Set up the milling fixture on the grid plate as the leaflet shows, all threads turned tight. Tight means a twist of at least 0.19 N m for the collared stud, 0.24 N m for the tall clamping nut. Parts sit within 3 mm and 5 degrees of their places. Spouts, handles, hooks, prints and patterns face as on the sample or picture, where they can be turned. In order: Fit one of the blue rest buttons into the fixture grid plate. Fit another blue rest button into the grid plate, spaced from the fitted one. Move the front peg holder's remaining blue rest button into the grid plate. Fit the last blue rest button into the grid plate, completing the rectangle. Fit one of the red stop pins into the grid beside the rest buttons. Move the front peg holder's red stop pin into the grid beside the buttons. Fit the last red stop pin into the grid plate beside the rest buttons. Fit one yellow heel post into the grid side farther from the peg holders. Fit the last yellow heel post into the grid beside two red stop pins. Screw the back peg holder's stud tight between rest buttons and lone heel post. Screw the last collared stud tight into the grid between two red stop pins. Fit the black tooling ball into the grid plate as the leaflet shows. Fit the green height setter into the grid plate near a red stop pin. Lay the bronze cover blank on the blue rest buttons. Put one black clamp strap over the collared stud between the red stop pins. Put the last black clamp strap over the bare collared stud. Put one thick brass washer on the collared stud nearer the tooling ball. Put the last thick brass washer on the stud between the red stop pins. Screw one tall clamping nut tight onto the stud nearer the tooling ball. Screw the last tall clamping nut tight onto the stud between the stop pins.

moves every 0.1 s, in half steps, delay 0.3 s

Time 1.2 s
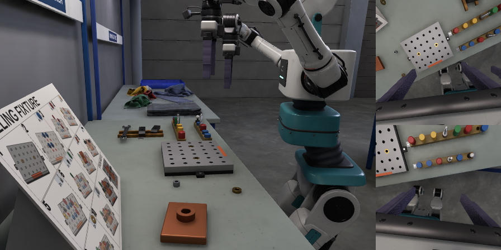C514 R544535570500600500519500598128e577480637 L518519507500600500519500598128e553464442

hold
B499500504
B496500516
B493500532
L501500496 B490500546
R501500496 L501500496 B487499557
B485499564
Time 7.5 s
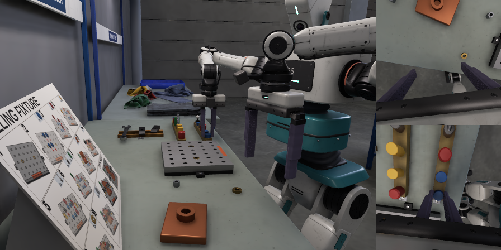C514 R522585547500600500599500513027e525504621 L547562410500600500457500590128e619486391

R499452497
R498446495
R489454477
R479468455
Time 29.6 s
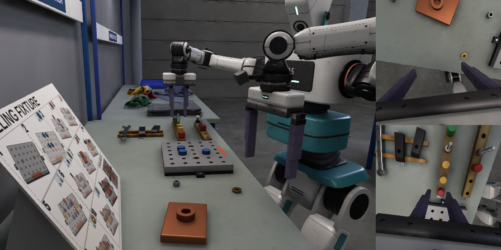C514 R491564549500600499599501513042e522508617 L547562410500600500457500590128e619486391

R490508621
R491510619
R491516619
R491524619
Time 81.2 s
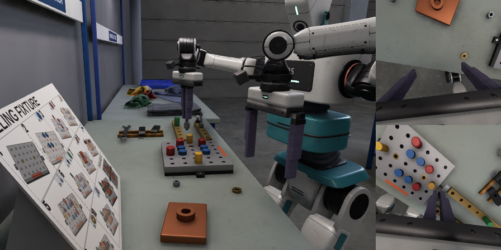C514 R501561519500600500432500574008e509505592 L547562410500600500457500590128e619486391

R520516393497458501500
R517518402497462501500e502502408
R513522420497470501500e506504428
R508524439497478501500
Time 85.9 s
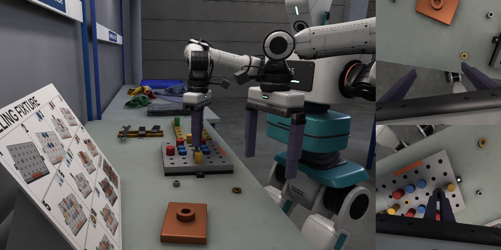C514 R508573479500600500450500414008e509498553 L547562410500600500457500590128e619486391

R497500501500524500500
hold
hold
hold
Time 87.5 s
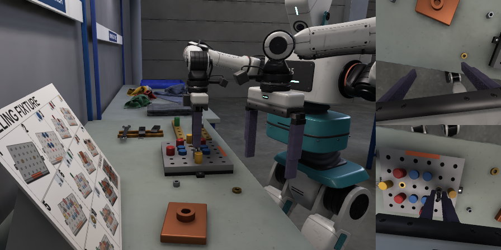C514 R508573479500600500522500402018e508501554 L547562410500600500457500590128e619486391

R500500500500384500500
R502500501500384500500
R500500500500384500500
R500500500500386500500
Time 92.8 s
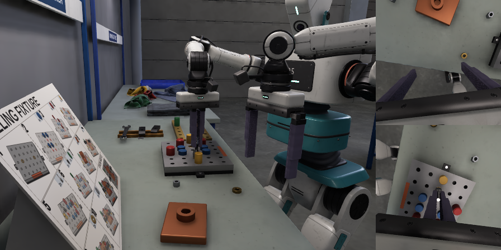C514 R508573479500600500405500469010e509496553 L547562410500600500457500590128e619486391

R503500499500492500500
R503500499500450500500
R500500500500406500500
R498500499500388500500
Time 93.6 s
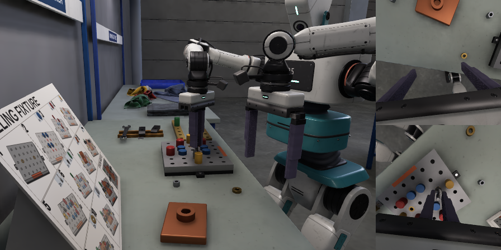C514 R508573479500600500447500415018e509498553 L547562410500600500457500590128e619486391

R500500500500384500500
R500502500500384500500
R500502500500386500500
R500500500500386500500
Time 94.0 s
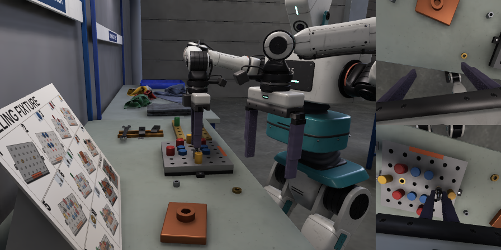C514 R508573479500600500533500406018e508501554 L547562410500600500457500590128e619486391

R500500500500384500500
R500500500500384500500
R500500500500384500500
R500500500500384500500e499502502
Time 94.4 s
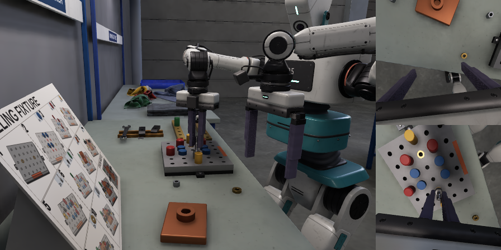C514 R508573479500600500594500466018e507504554 L547562410500600500457500590128e619486391

R500500500500384500500
R500500500500384500500
R500500500501384498500
R500500500500384500500
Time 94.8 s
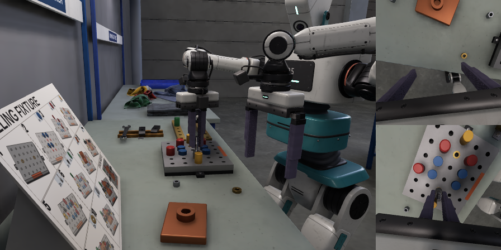C514 R508573479500600500586500551018e507506554 L547562410500600500457500590128e619486391

R500500500500384500500
R502500501500384500500
R500500500500384500500
R500500500502384501500
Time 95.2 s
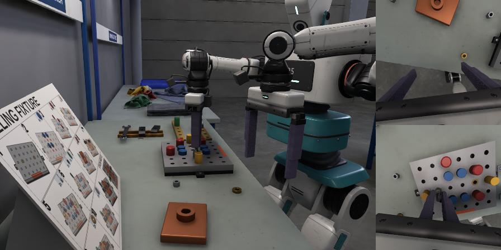C514 R508573479500600500514500599018e507508554 L547562410500600500457500590128e619486391

R500500500502384501500
R500500500500384500500
R500500500500394500481
R500500500500434500500e501496498
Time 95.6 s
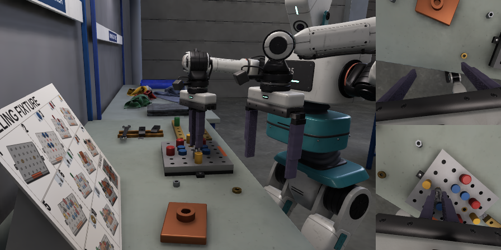C514 R508573479500600500432500573018e506509554 L547562410500600500457500590128e619486391

hold
hold
R500500500500500500500
hold
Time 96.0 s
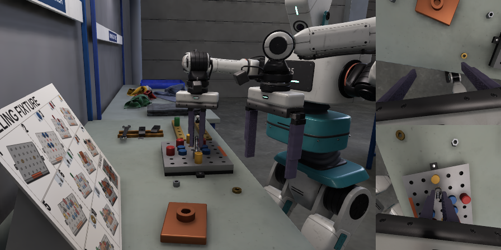C514 R508573479500600500402500519018e506510554 L547562410500600500457500590128e619486391

hold
hold
R497500501500550500500
R497500501500600500500
R497500501500616500500
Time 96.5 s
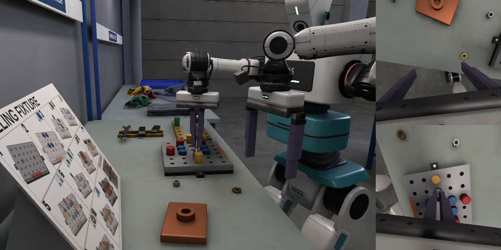C514 R508573479500600500402500519008e506510553 L547562410500600500457500590128e619486391

R497500501500616500500
R497500501500616500500
R497500501500618500500
R497500501500618500500e501486503
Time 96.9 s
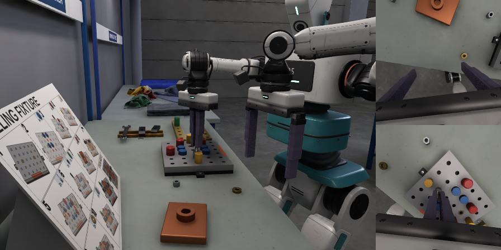C514 R508573479500600500437500577008e506509554 L547562410500600500457500590128e619486391

R497500501500618500500
R497500501500618500500
R497500501500618500500
R497500501502618501500
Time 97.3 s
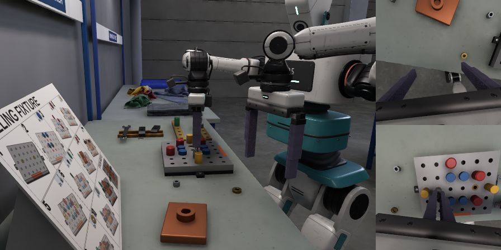C514 R508573479500600500520500598008e507508554 L547562410500600500457500590128e619486391

R497500501502618501500
R497500501500618500500
R497500501502618501500
R497500501502616501500e503484497
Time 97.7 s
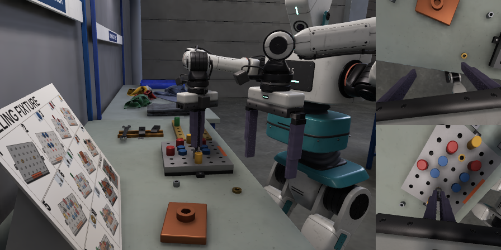C514 R508573479500600500589500546008e507506554 L547562410500600500457500590128e619486391

R497500501500616500500
R497500501500618500500
R497500501500618500500
R497500501500618500500
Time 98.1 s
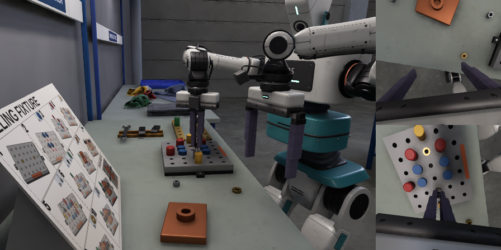C514 R508574479500600500592500460008e507504554 L547562410500600500457500590128e619486391

R497500501500618500500
R497500501500618500500e504482499
R497500501500618500500
R497500501500618500500
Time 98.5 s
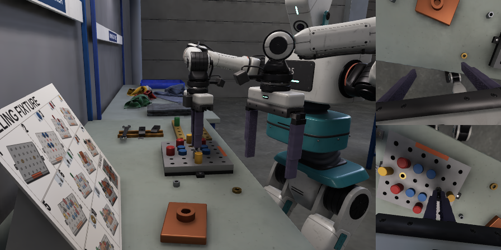C514 R508574479500600500516500401008e508501554 L547562410500600500457500590128e619486391

R497500501500618500500
R497500501500618500500
R497500501500610500510
R497500501500568500500
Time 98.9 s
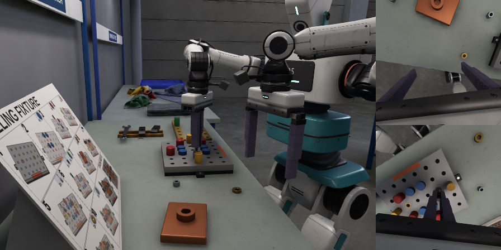C514 R508574479500600500441500419008e508499553 L547562410500600500457500590128e619486391

R497500501500524500500
hold
hold
hold
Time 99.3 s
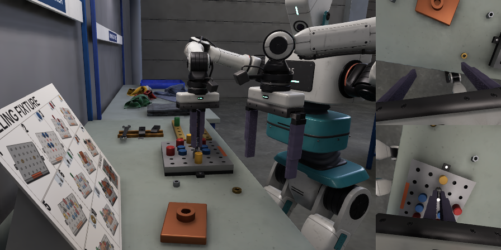C514 R508574479500600500405500469008e509496553 L547562410500600500457500590128e619486391

R503500499500492500500
R503500499500450500500
R500500500500406500500
R500500500500388500500
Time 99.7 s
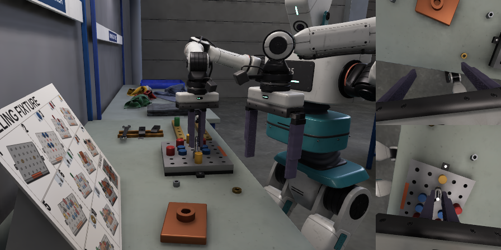C514 R508574479500600500405500469018e509496553 L547562410500600500457500590128e619486391

R500500500500384500500
R500500500500384500500e497508501
R500500500500386500500
R500500500500384500500
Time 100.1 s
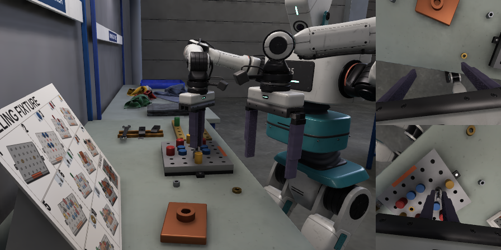C514 R508574479500600500447500415018e508499553 L547562410500600500457500590128e619486391

R500500500500384500500
R500502500500384500500
R500500500500384500500
R500500500500384500500
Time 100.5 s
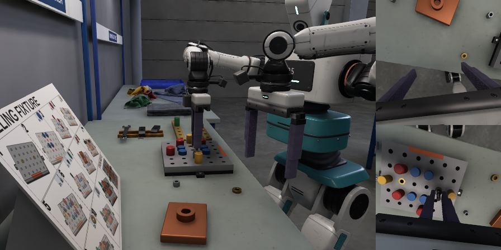C514 R508574479500600500533500406018e508501554 L547562410500600500457500590128e619486391

R500500500500384500500
R500500500500384500500
R500500500500386500500
R500500500500386500500e500502500
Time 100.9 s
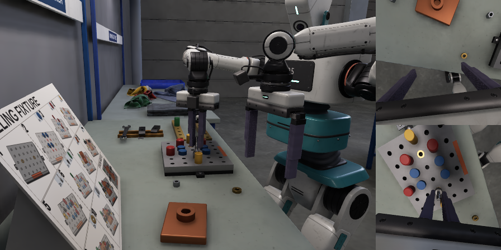C514 R508574479500600500594500466018e507504554 L547562410500600500457500590128e619486391

R500500500500384500500
R500500500500384500500
R500502500500384500500
R500500500500384500500
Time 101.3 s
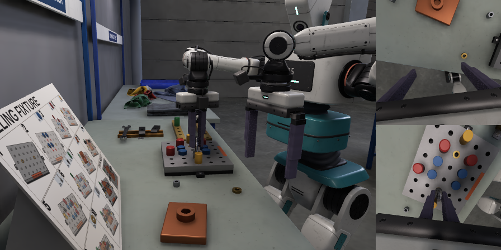C514 R508574479500600500586500551018e507506554 L547562410500600500457500590128e619486391

R500500500502384501500
R500500500502384501500
R500500500500384500500
R500500500500384500500
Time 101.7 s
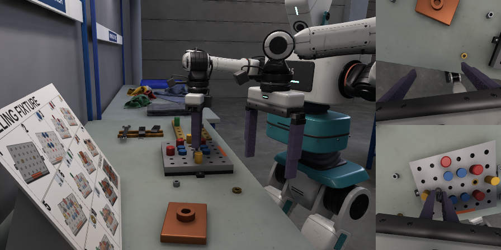C514 R508574479500600500514500599018e507508554 L547562410500600500457500590128e619486391

R500500500500384500500
R500500500500384500500e500498500
R500500500500392500481
R500500500500434500500
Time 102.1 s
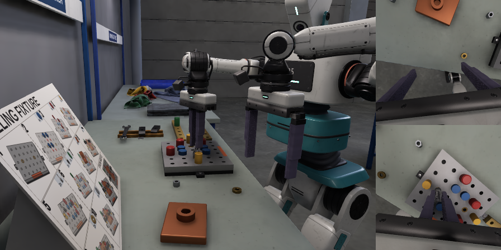C514 R508574479500600500432500573018e506510554 L547562410500600500457500590128e619486391

R500500500500478500500
hold
hold
hold
